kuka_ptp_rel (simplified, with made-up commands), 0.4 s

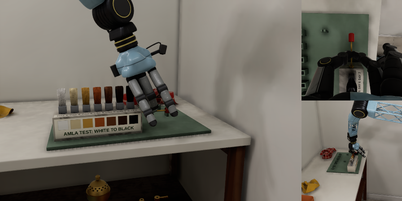R joints 11 75 -44 92 -124 -24 -60, 557 -559 75, -10 -37 -93, -96 27 0, 0, tips 0 -9 171, 30 98 175, 0 6 174, -30 108 170. Torso joints 708. Camera -51 -203 246, 85 -49 -22, -50 -87 0

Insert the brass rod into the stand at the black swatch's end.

PTP_REL {A1 -2.29, A2 -0.39, A3 0.07, A4 1.79, A5 0.54, A6 0.46, A7 0.89}
SET_thumb({thumb_x 0.0, thumb_y -16.7, thumb_z 7.5})
SET_index({index_x 0.0, index_y 23.7, index_z -15.7})
SET_middle({middle_x 0.0, middle_y 24.7, middle_z 14.3})
SET_ring({ring_x 0.0, ring_y 13.2, ring_z -10.4})
